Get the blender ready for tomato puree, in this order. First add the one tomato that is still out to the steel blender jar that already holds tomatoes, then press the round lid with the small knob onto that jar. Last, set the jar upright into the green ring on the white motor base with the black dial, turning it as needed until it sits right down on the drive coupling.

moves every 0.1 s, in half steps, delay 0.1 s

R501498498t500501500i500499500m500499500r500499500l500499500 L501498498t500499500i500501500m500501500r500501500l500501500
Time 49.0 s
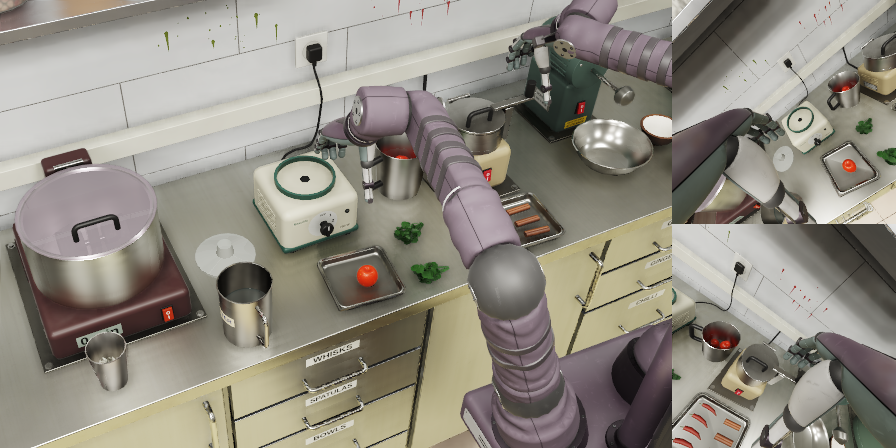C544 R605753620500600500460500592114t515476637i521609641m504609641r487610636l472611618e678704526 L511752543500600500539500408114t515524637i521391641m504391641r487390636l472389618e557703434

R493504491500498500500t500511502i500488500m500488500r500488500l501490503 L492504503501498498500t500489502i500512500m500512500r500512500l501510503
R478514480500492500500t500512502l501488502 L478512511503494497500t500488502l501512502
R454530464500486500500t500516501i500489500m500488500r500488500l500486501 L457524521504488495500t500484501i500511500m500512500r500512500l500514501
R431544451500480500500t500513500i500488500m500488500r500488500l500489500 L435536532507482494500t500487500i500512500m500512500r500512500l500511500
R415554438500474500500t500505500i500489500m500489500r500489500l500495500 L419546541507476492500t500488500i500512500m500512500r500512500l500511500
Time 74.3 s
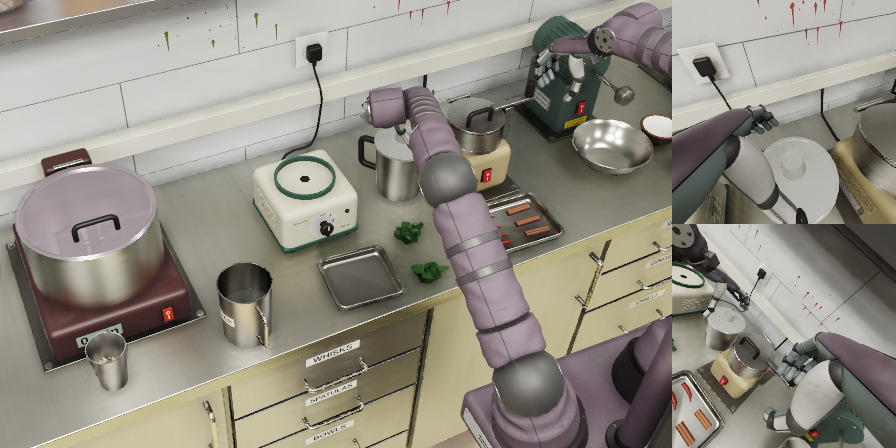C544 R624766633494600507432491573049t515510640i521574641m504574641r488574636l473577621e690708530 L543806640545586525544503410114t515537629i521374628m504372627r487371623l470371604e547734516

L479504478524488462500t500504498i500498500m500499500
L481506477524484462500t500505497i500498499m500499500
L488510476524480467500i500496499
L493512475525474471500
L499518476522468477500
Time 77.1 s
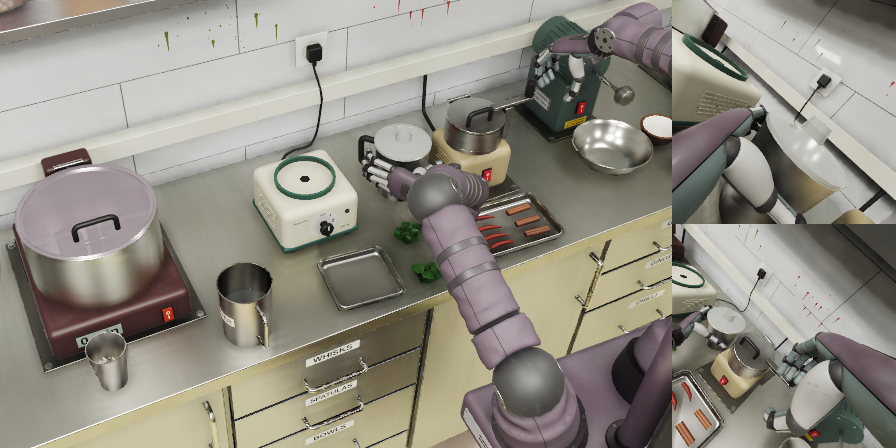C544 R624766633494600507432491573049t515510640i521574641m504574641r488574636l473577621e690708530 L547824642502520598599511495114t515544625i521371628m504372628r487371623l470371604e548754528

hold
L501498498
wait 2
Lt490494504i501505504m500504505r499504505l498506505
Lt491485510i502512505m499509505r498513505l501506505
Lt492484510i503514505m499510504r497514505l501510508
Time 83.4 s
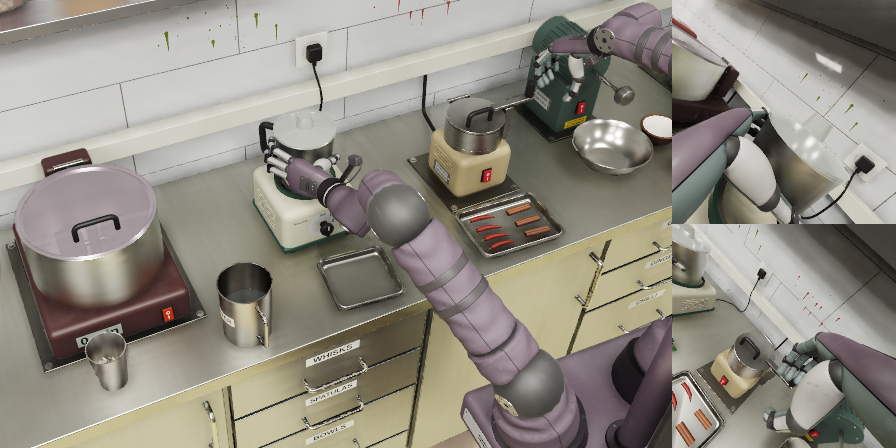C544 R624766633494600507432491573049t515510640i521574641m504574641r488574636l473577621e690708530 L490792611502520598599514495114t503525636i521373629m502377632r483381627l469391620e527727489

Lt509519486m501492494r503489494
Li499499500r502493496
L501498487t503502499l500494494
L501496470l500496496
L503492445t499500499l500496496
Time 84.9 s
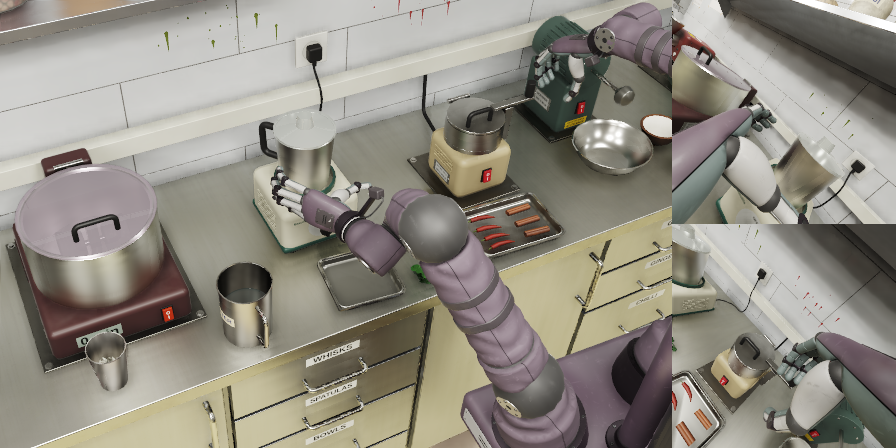C544 R624766633494600507432491573049t515510640i521574641m504574641r488574636l473577621e690708530 L499784577502520598599514495114t515548620i521366623m503366623r487366619l469366600e538710465

hold
hold
hold
hold
L503498497
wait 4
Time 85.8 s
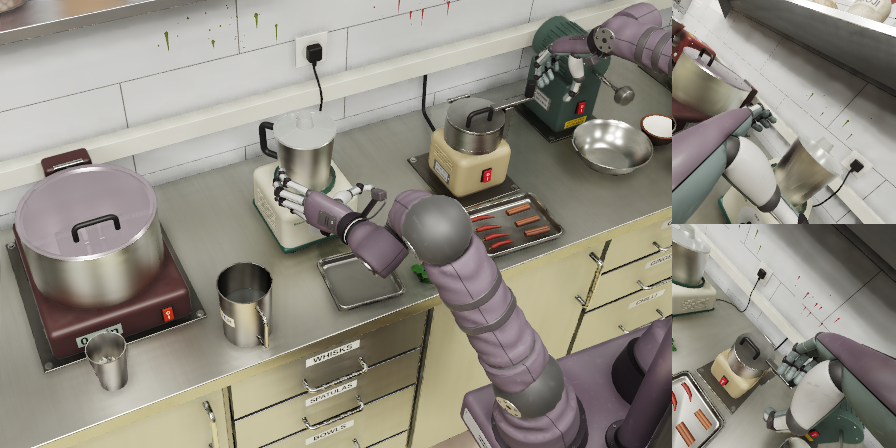C544 R624766633494600507432491573049t515510640i521574641m504574641r488574636l473577621e690708530 L500784577502520598599514495114t515548620i521366623m503366623r487366619l469366600e538710465

hold
hold
hold
hold
hold
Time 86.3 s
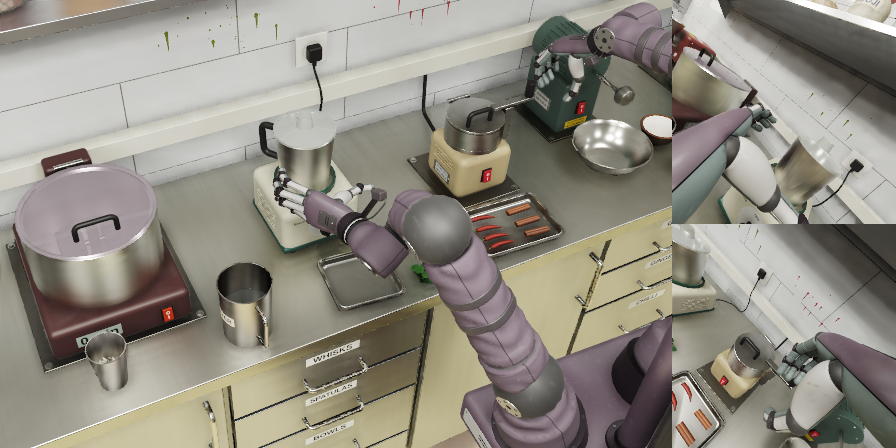C544 R624766633494600507432491573049t515510640i521574641m504574641r488574636l473577621e690708530 L500784577502520598599514495114t515548620i521366623m503366623r487366619l469366600e538710465

done
